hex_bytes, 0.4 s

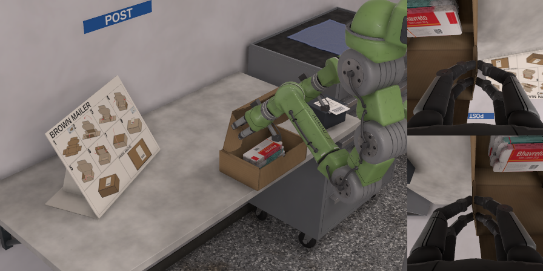R 283 972 1840, -52 72 46, -66 1 -76, 0, tips 19 -9 146, 18 3 145, -18 6 146, -18 -7 146. L 115 972 1661, -50 71 49, -72 -2 -70, 0, tips 19 8 146, 18 -4 145, -18 -8 145, -18 4 145. Base. Camera 1161, 0 51 86, 100 0 0

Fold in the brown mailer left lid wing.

99D8378008934F4901FFF8008008008008008008008008008008008009997C780976A4EF6E4FFF800800800800800800800800800800800800800800800
